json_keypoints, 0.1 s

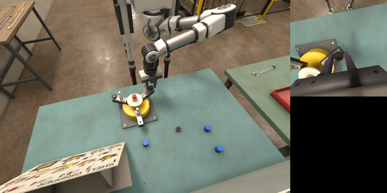R 528 -102 108, 0 1 -100, -7 100 1, 34. Base. Camera 998 -224 679, -58 10 -81, 24 97 -5
{"arm": {"points": [528.3, -102.7, 227.7, 530.1, -128.8, 107.6, 526.6, -75.0, 107.9]}, "base": [0.0, 0.0, 0.000]}

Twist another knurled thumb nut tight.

{"arm": {"points": [528.9, -102.6, 227.7, 543.4, -124.5, 107.6, 513.5, -79.6, 107.9]}, "base": [-0.1, -0.1, 0.000]}
